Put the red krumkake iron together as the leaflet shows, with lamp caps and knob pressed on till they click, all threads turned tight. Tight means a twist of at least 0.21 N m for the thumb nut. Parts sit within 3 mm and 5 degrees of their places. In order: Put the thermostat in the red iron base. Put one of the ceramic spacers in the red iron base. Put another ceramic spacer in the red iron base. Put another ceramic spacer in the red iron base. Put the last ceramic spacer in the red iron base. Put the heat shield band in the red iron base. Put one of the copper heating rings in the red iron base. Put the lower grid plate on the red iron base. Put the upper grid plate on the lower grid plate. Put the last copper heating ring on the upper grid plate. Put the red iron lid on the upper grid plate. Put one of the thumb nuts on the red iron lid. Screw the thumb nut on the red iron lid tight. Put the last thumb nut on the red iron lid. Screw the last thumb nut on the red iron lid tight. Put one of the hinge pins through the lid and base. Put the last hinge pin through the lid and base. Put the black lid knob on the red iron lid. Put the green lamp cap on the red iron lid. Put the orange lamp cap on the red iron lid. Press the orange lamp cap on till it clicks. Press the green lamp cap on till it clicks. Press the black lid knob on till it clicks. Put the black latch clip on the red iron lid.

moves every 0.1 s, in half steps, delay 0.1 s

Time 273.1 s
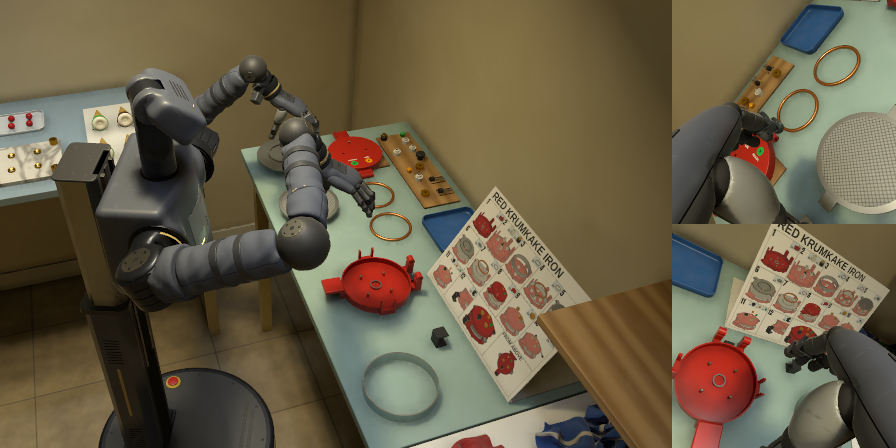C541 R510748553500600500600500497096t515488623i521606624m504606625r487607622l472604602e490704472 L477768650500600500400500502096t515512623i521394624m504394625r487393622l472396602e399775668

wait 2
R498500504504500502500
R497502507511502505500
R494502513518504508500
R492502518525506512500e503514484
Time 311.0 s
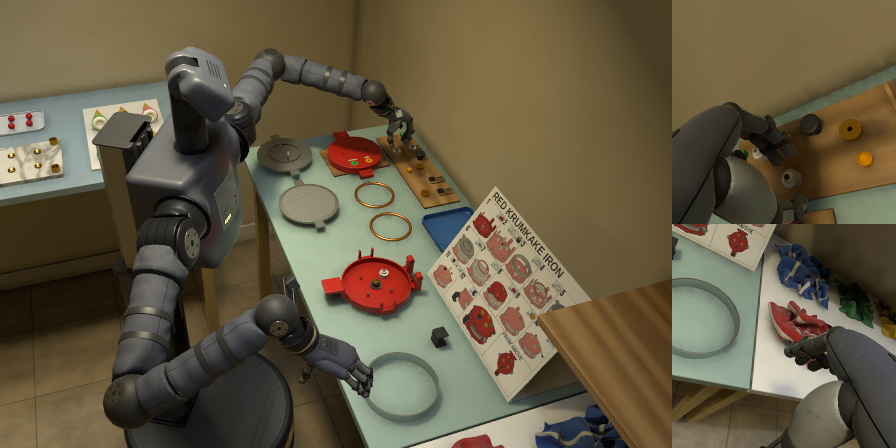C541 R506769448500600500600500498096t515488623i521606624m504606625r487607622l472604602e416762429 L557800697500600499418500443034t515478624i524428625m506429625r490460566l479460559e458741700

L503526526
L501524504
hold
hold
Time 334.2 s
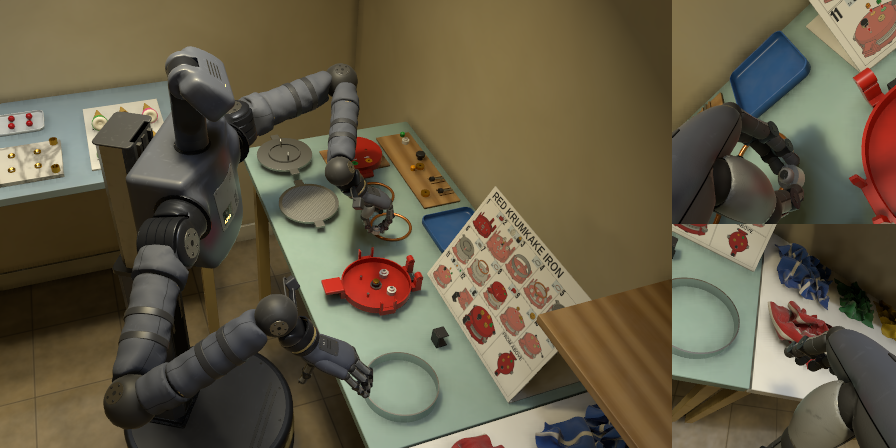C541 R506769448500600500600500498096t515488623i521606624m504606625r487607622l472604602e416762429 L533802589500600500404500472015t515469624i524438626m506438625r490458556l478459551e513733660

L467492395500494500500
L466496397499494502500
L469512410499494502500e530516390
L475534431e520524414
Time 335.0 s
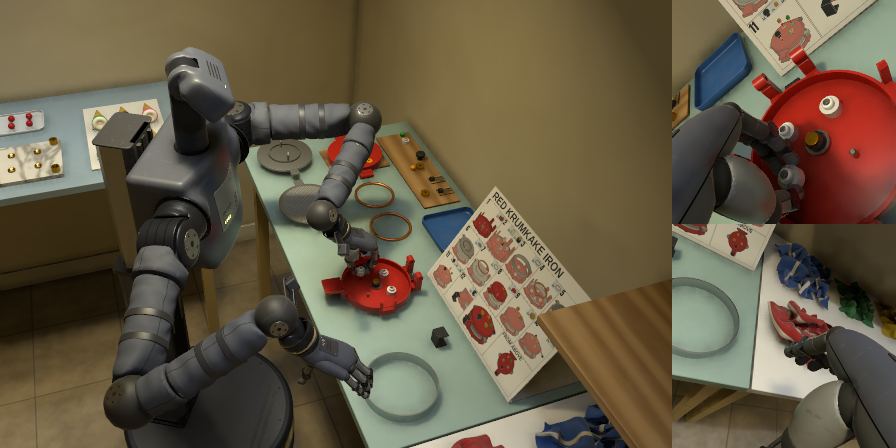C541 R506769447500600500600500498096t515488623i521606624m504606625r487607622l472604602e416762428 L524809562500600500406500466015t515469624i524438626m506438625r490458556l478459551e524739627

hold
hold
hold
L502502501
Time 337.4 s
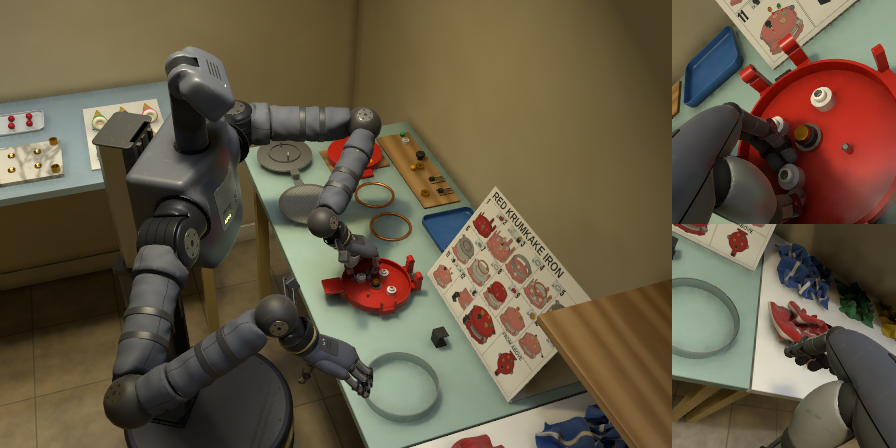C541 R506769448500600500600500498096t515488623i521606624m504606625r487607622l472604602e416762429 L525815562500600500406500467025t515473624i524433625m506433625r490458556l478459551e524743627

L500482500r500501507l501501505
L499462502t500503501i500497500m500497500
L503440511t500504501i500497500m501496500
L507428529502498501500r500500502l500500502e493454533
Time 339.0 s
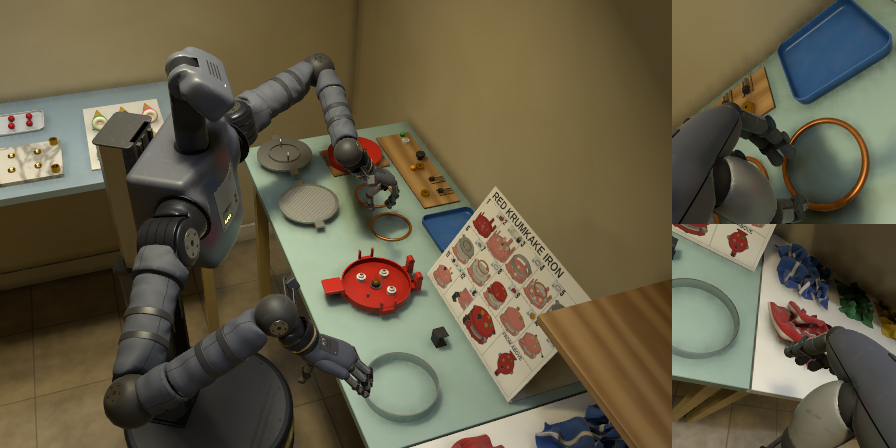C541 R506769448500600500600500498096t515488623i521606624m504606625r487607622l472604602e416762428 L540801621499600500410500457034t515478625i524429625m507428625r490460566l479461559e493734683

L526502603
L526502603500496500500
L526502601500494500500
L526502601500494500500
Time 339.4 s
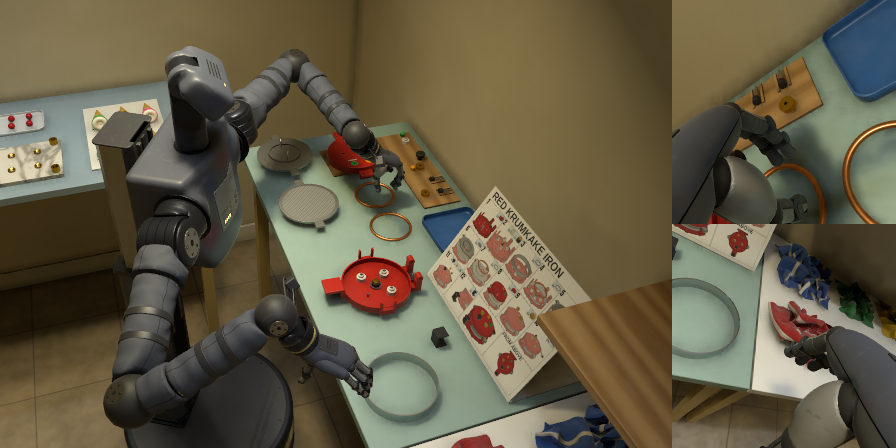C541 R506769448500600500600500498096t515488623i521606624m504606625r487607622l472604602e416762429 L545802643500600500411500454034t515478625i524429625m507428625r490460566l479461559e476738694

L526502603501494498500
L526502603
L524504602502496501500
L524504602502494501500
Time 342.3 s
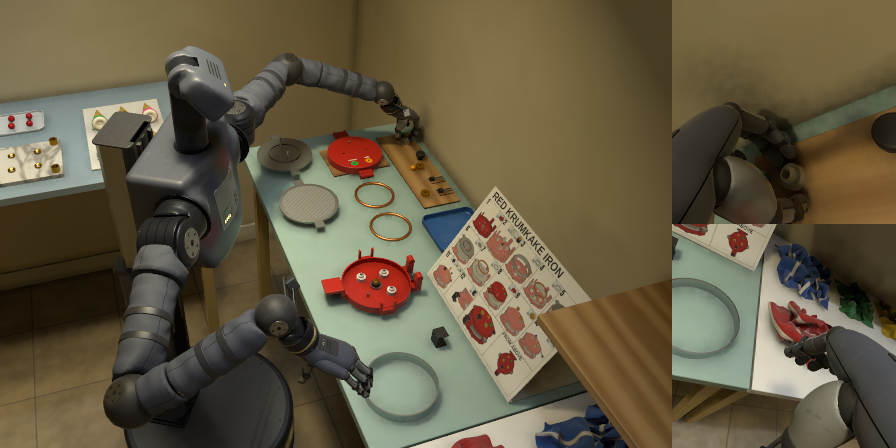C541 R506769448500600500600500498096t515488623i521606624m504606625r487607622l472604602e416762429 L566816722500600500418500443034t515478625i524429625m507428625r490460566l479461559e471742696

Lt500494500i500504500m500504500
Li500505500m500505500
Lt500494500i500505500m500505500
Lt500494500i500505500m500505500
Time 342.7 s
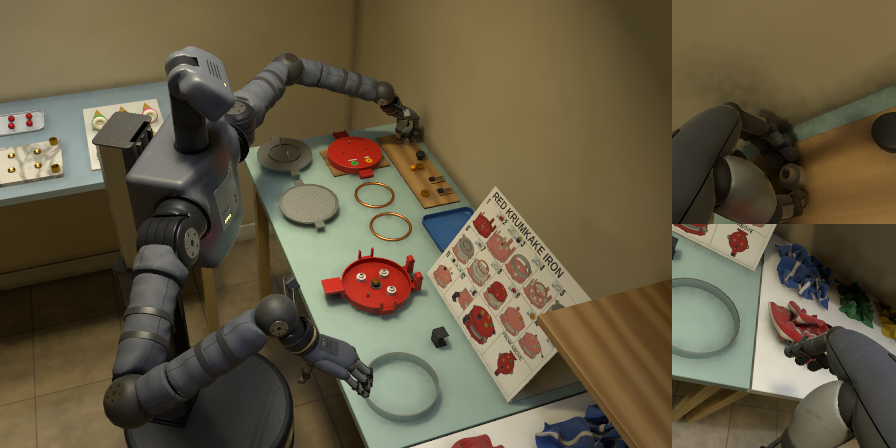C541 R506769448500600500600500498096t515488623i521606624m504606625r487607622l472604602e416762429 L566816722500600500418500443025t515473625i524433625m507432625r490460566l479461559e471742696

Lt500495500i500505500m500505500
Lt500495500i500505500m500505500
Lt500499500i500501500m500505500
Lt501493498i499503499m499502499
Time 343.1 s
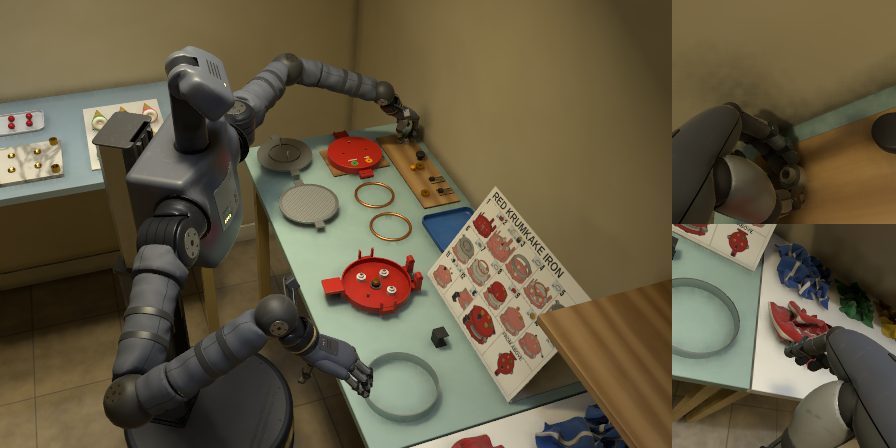C541 R506769448500600500600500498096t515488623i521606624m504606625r487607622l472604602e416762429 L566816722500600500418500443018t515470625i524437626m507437626r490460566l479461559e471742696

Lt502484495i499506498m499505497r500500497l500500498
Lt503477492i498510497m499508496
Lt502477492i498511496m500510496r500500497l501500497
Li498512496m500510496r500500497
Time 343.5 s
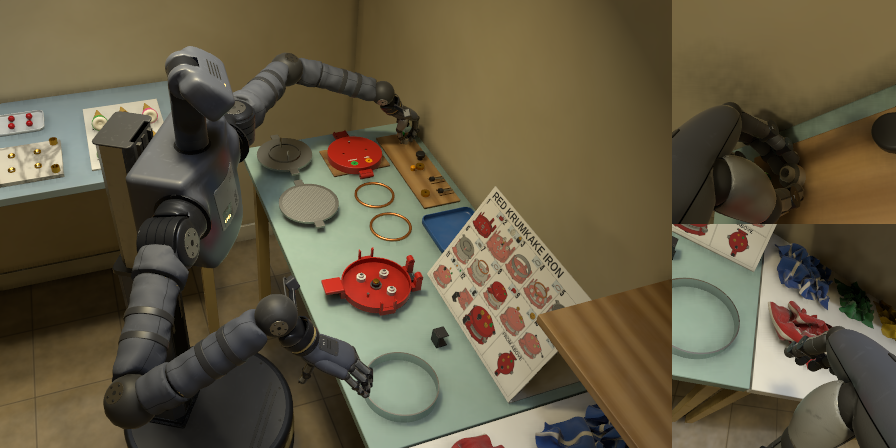C541 R506769448500600500600500498096t515488623i521606624m504606625r487607622l472604602e416762429 L566816722500600500418500443015t515467624i524437626m506437625r490460563l479461557e471742696

Ll501499498
Lr500500497l500500498
Lr500500497l500500498
L500496500
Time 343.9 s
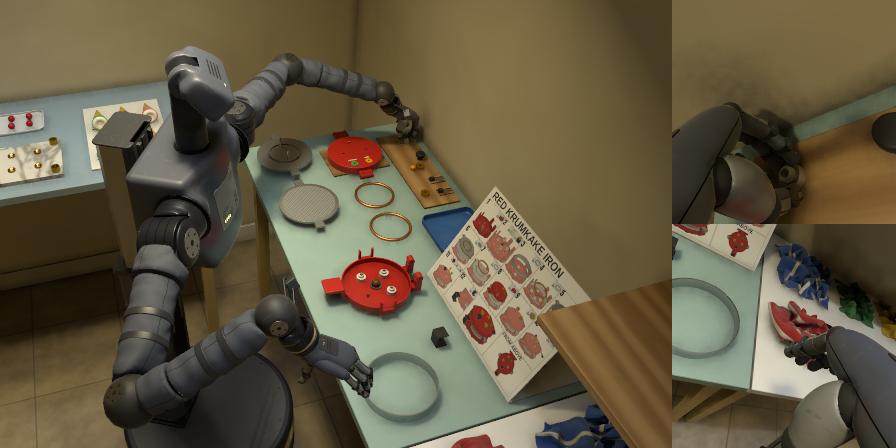C541 R506769448500600500600500498096t515488623i521606624m504606625r487607622l472604602e416762429 L566816722500600500418500443015t514467624i524437625m506437625r490460561l479460555e471742696

L500478500r500499497l500499498
L498458493
L491452466
L486456438500502500500r500499498l500499498
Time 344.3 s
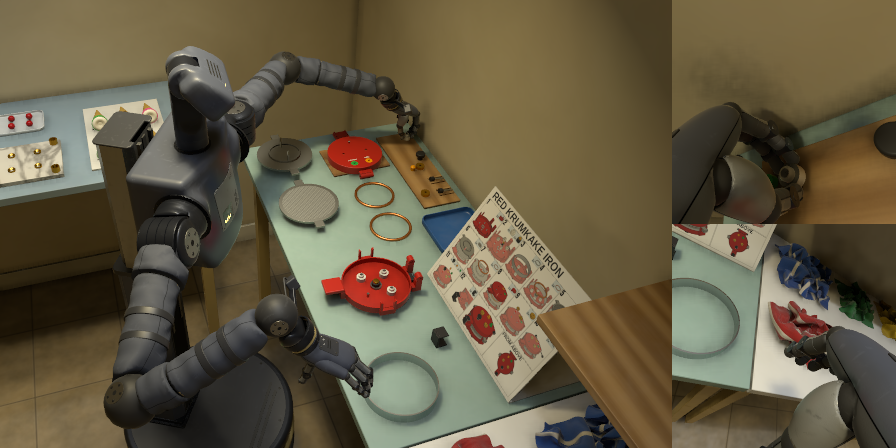C541 R506769448500600500600500498096t515488623i521606624m504606625r487607622l472604602e416762429 L565809719500600500418500443015t514467624i524437625m506437625r490459557l478459552e467741697

L483472412500504500500
L478488399500504500500
L477496394500504500500r499498499
L477498394500504500500
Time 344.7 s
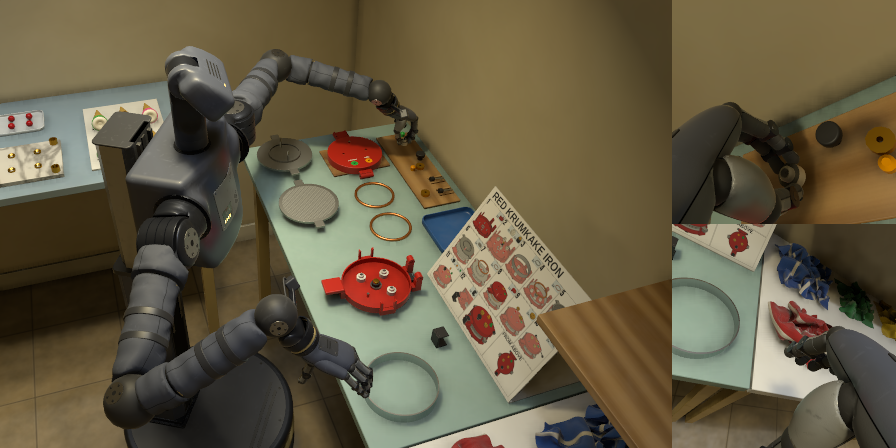C541 R506769448500600500600500498096t515488623i521606624m504606625r487607622l472604602e416762429 L561805699501600501416501445015t514467624i524437625m506437625r490458556l478458551e462741699

L478498392499506502500
L478496392498506501500
L480496393
L477498394499504502500
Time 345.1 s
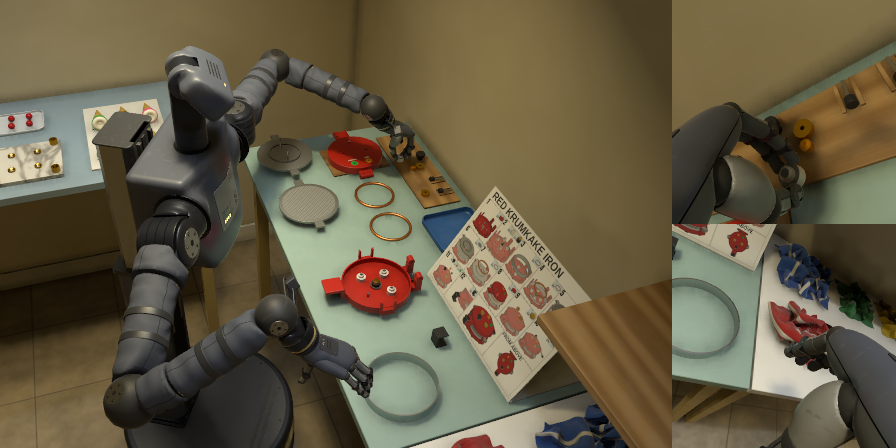C541 R506769448500600500600500498096t515488623i521606624m504606625r487607622l472604602e416762429 L556804676501600500414501448015t514467624i524437625m506437625r489457556l478458551e463741699

L477498394499506502500
L477496394500506500500e541496488
Re500500500 L479496395500504500500e548492484
L480496393498504499500
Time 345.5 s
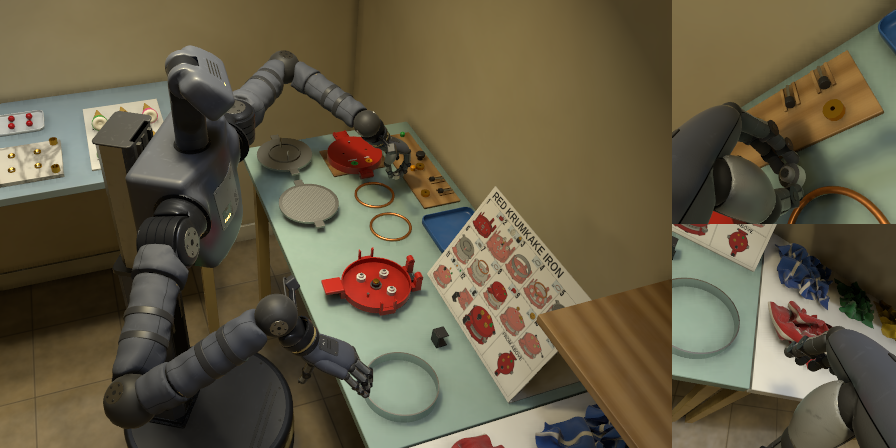C541 R506769448500600500600500498096t515488623i521606624m504606625r487607622l472604602e416762429 L551804653500600501413501451015t514467624i524437625m506437625r489457556l478458551e471740696

L479496395499506502500
L477498394499506502500
L478498392
L478496392500504500500e580496450
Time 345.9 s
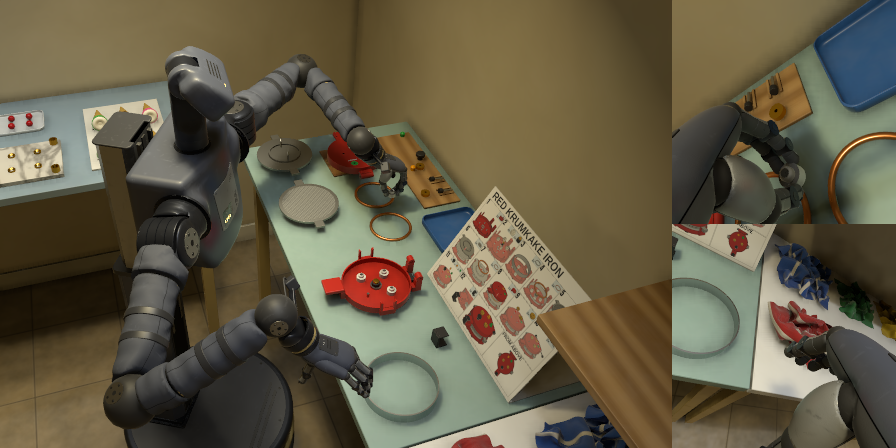C541 R506769448500600500600500498096t515488623i521606624m504606625r487607622l472604602e416762429 L547803633500600500411501454015t514467624i524437625m506437625r489457556l478458551e481740691

L477496394500506500500e579494441
L477496394500506500500e576490434
L477498394499504502500
L477496394499504502500
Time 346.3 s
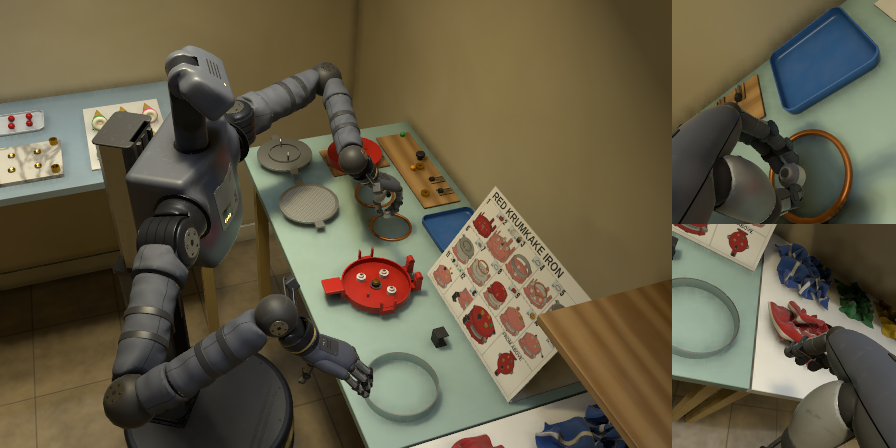C541 R506769448500600500600500498096t515488623i521606624m504606625r487607622l472604602e416762429 L542802607500600501410501457015t514467624i524437625m506437625r489457556l478458551e503739674

L478496392499506502500
L478496392e562500403
L477496394498504499500e555500397
L477496394498506499500e547504397
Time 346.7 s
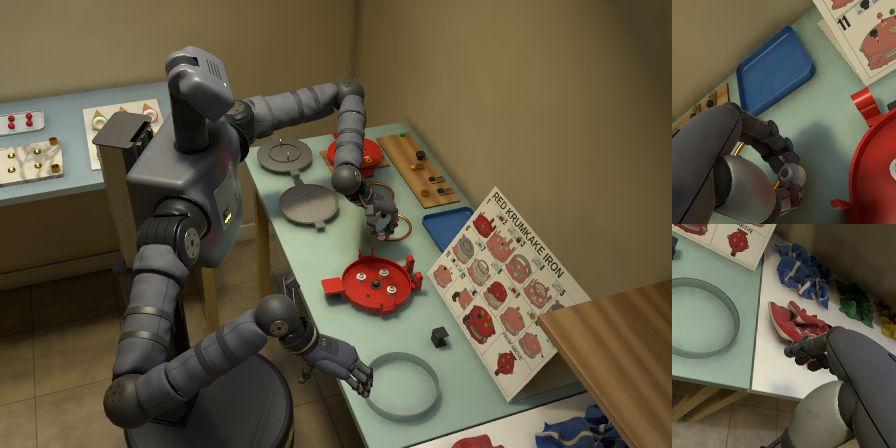C541 R506769448500600500600500498096t515488623i521606624m504606625r487607622l472604602e416762429 L537802587500600500408500460015t514467624i524437625m506437625r489457556l478458551e514740659

L477496394500506500500e540502393
L479496395500504500500e531482386
L477496394498504499500e522464384
L478500399498506499500e512464389
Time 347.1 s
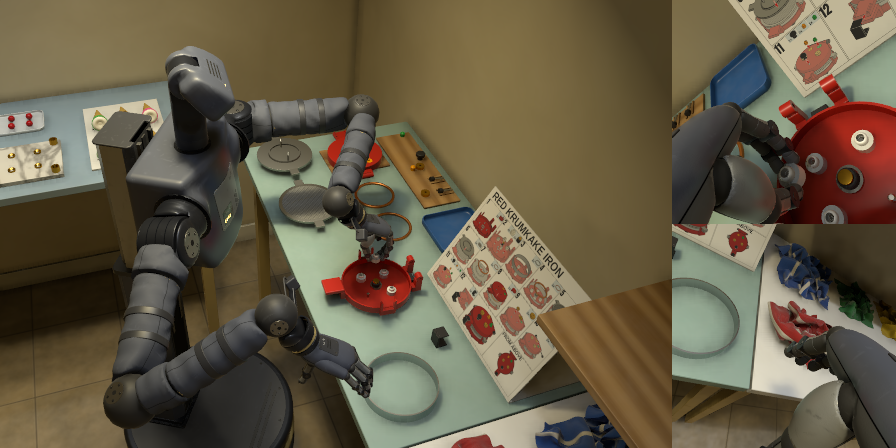C541 R506769448500600500600500498096t515488623i521606624m504606625r487607622l472604602e416761429 L533801564500600500407500463015t514467624i524437625m506437625r489457556l478458551e522739636

L482518416e504494404
L486538438500502500500
L494546469
L500540492t504479493i498512496
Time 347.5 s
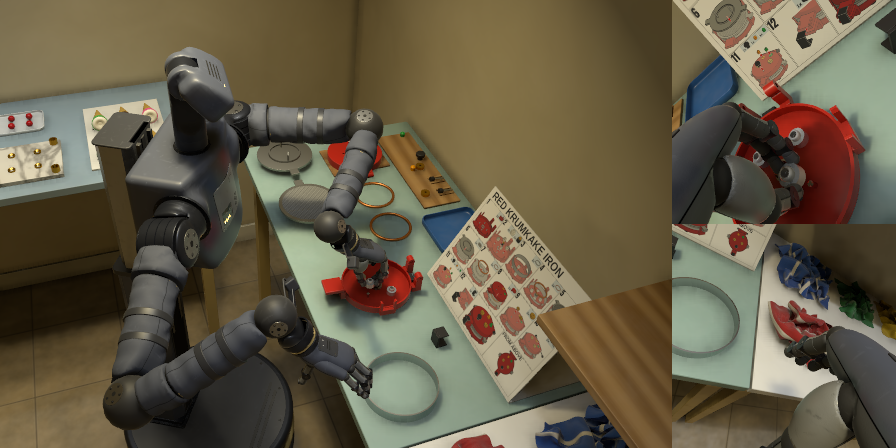C541 R506769447500600500600500498096t515488623i521606624m504606625r487607622l472604602e416762429 L529806547500600500406500466015t514467624i524437625m506437625r489457556l478458551e524737615

L500524500
hold
hold
hold
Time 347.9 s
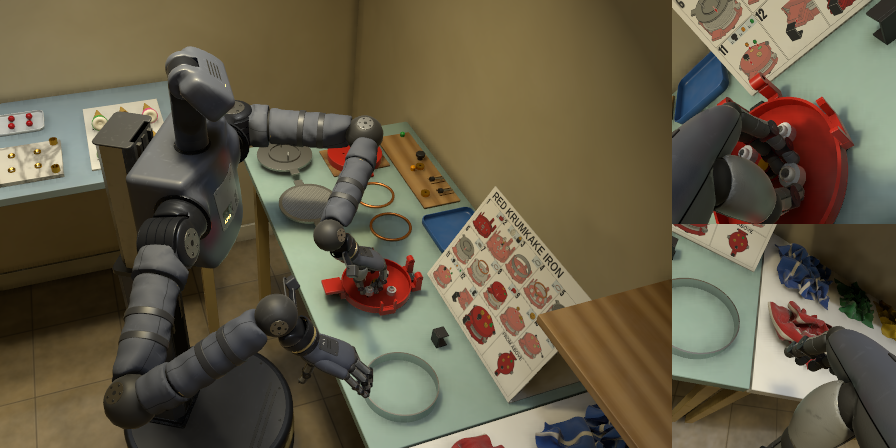C541 R506769448500600500600500498096t515488623i521606624m504606625r487607622l472604602e416762429 L529810547500600500406500466015t515468624i524437625m506438625r489457556l478458551e524740613

L499500502
L499504504
L496508505
L496508505
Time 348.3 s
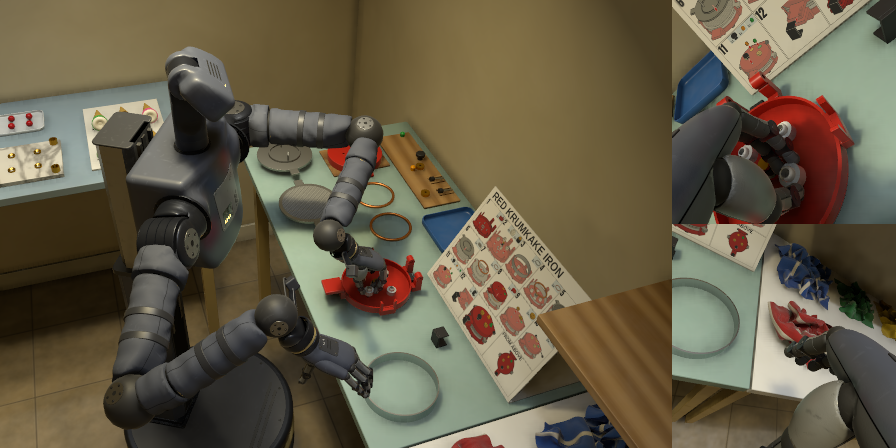C541 R506769448500600500600500498096t515488623i521606624m504606625r487607622l472604602e416762429 L529811547500600500406500466015t515468624i524437625m506438625r489457556l478458551e524741613

L498508501
L500510500
L500510500
L500510500
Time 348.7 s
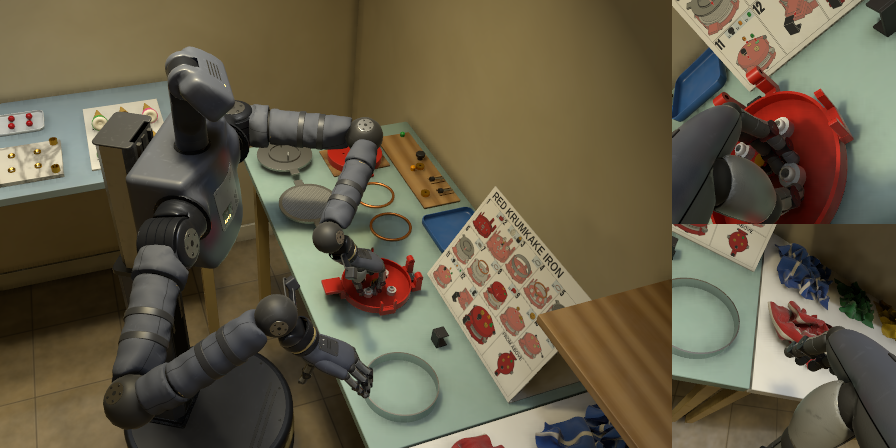C541 R506769448500600500600500498096t515488623i521606624m504606625r487607622l472604602e416762429 L528813548500600500406500466015t515468624i524437625m506438625r489457556l478458551e524742614

L500510500
Lt502479493
L500502500
hold
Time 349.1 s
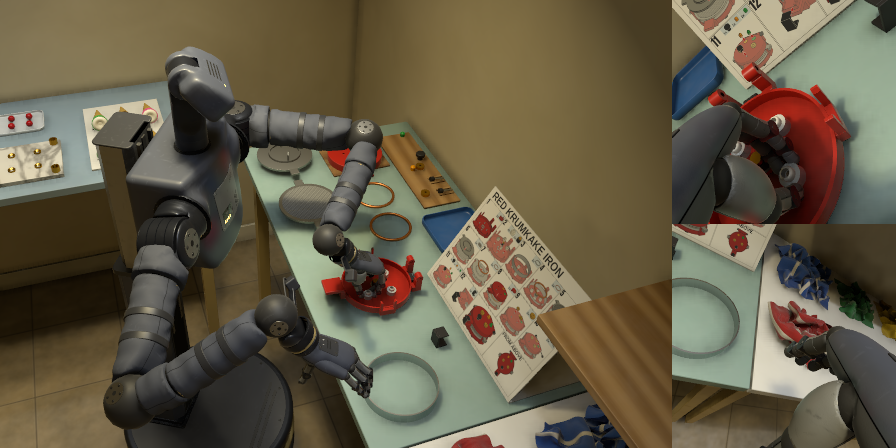C541 R506769448500600500600500498096t515488623i521606624m504606625r487607622l472604602e416762429 L529815548500600500406500466015t515468624i524437625m506438625r489457556l478458551e524743613

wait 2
Rr500499500
Ri501500500m501500500r500480501l501492504
Ri502500500m502500500r501448487l503463506
Rr502437457l507439486
